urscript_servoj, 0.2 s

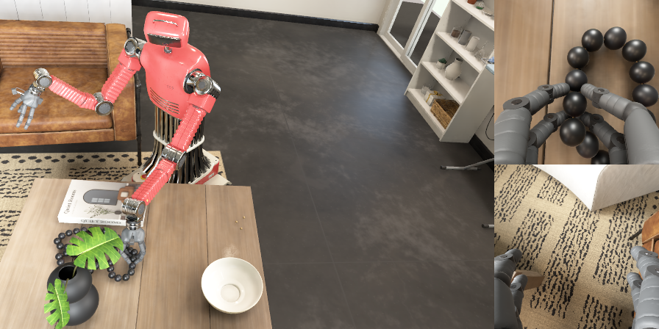R joints 45 9 17 103 0 -98 89, 660 -440 225, 55 -19 -81, -33 -95 0, 126, tips 18 -74 147, 18 74 147, -18 74 147, -18 -74 147. L joints 58 7 17 48 -18 -69 119, 731 455 22, 30 28 -91, 70 -71 1, 12, tips 18 12 145, 18 -16 146, -18 -12 144, -18 5 144. Torso joints 196. Camera 1363 1269 1488, -66 -38 -65, -60 78 16
servoj([0.7853, 0.1605, 0.2960, 1.8018, -0.0057, -1.7025, 1.5607]) # right
rq_move(0) # right
set_thumb([0.018, -0.074, 0.147]) # right
set_index([0.018, 0.074, 0.147]) # right
set_middle([-0.018, 0.074, 0.147]) # right
set_ring([-0.018, -0.074, 0.147]) # right
servoj([1.0140, 0.1184, 0.3052, 0.8458, -0.3119, -1.1967, 2.0806]) # left
rq_move(230) # left
set_thumb([0.018, 0.012, 0.145]) # left
set_index([0.018, -0.016, 0.146]) # left
set_middle([-0.018, -0.012, 0.144]) # left
set_ring([-0.018, 0.005, 0.144]) # left
set_torso([0.196])

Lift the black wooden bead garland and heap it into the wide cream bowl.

servoj([0.7863, 0.1603, 0.2951, 1.8009, -0.0065, -1.7026, 1.5611]) # right
servoj([1.0192, 0.1209, 0.3067, 0.8293, -0.3097, -1.1945, 2.0797]) # left
rq_move(255) # left
set_thumb([0.018, 0.009, 0.145]) # left
set_index([0.018, -0.010, 0.144]) # left
set_middle([-0.018, -0.013, 0.145]) # left
set_ring([-0.018, 0.006, 0.144]) # left
